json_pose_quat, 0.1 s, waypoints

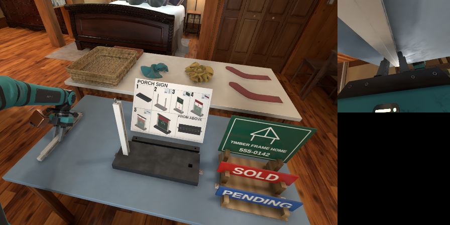R 584 196 17, -67 0 -74, 0 -100 0, 24. Camera 121 -453 728, 75 11 -65, 18 -98 5
{"arm": {"position": [0.584, 0.196, 0.017], "rotation": [0.001, -0.933, 0.000, 0.359], "gripper": 0.024}}

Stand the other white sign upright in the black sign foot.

{"arm": {"position": [0.585, 0.192, 0.052], "rotation": [0.001, -0.934, -0.001, 0.358], "gripper": 0.000}}
